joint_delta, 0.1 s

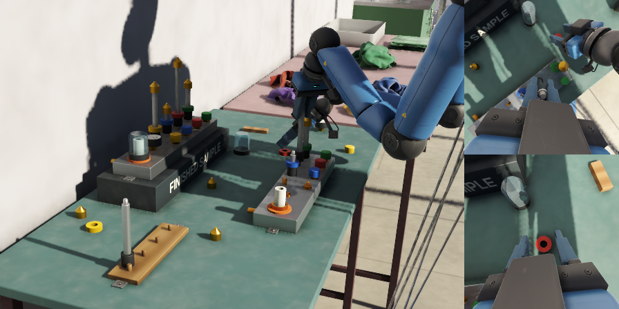R joints 3 -5 103 2 -58 -4, 550 -234 45, 65 0 -76, 0 -100 0, 53. L joints -34 14 115 6 -105 -11, 467 -70 191, 27 -30 -91, -74 -67 0, 19. Torso joints 725. Base. Camera 109 1485 655, 31 -88 -35, -94 -35 3

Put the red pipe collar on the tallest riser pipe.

L500494494499512499482 B500500500
